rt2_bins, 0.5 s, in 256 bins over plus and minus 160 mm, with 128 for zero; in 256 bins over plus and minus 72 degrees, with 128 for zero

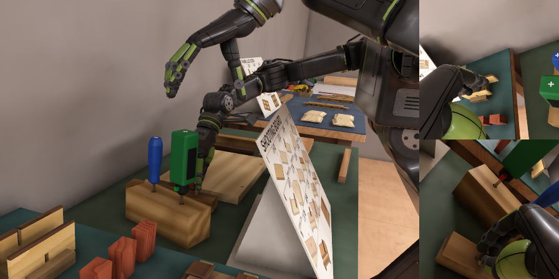R 491 171 61, 4 12 -99, 22 97 13, 0, tips 15 40 124, 23 55 125, 6 54 126, -10 41 63, -21 39 58. L 441 396 321, 1 0 -100, -98 -20 -1, 96, tips 15 12 123, 21 -106 124, 4 -106 125, -13 -107 122, -28 -104 102. Base. Camera 327 1016 408, 16 -95 -26, -98 -18 7

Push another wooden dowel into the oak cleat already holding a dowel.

0 128 128 126 128 128 128 224 128 120 129 128 134 128 128 135 128 128 128 129 128 128 128 128 128 128 128 128 128 0 128 128 128 128 128 128 128 128 128 128 128 128 128 128 128 128 128 128
